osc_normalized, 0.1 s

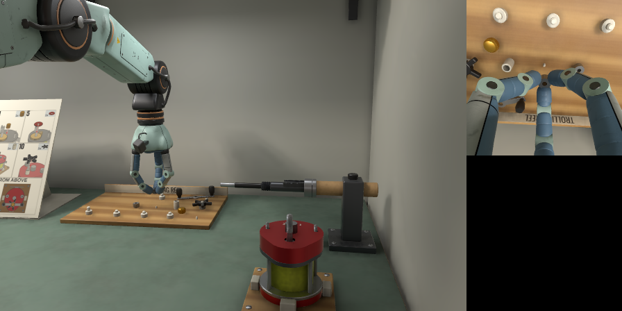R 648 205 60, 1 1 -100, 12 99 1, 9, tips 0 -13 146, 12 7 146, -10 6 146. Base. Camera -31 -373 309, 86 47 -20, 47 -88 -3

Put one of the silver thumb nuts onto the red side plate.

[-0.006, -0.018, 0.053, 0.000, 0.000, 0.000, 1.00, 0.000, 0.000, 0.000, 0.000, 0.000, 0.000, 0.000, 0.000, 0.000, 0.000, 0.000, 0.000]
